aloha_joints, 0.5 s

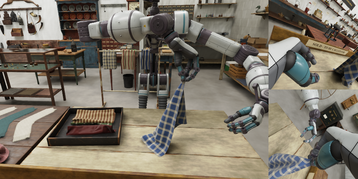R joints 105 22 -85 90 94 -57 -40, 724 145 1164, 34 0 -94, -17 98 -6, 0, tips 17 49 153, 31 61 154, 5 65 155. L joints 51 64 -54 78 147 -39 -19, 716 374 937, -4 -88 -47, -100 5 0, 29, tips 21 -33 153, 30 -83 154, 6 -83 155. Torso joints 533. Base. Camera 1499 11 1402, -93 -11 -36, -11 99 -2
[0.896, 1.109, -0.943, 1.369, 2.570, -0.686, -0.324, 0.25, 0.021, -0.033, 0.153, 0.030, -0.083, 0.154, 0.006, -0.083, 0.155, 1.827, 0.388, -1.482, 1.573, 1.648, -0.997, -0.697, 0.00, 0.017, 0.049, 0.153, 0.031, 0.061, 0.154, 0.005, 0.065, 0.155, 0.533, 0.000, 0.000, 0.000]

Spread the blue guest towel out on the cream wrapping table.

[0.895, 1.109, -0.943, 1.368, 2.571, -0.686, -0.324, 0.25, 0.021, -0.032, 0.153, 0.030, -0.083, 0.154, 0.006, -0.083, 0.154, 1.893, 0.402, -1.442, 1.527, 1.736, -1.073, -0.749, 0.00, 0.023, 0.063, 0.149, 0.029, 0.053, 0.151, 0.006, 0.060, 0.153, 0.533, 0.000, 0.000, 0.000]
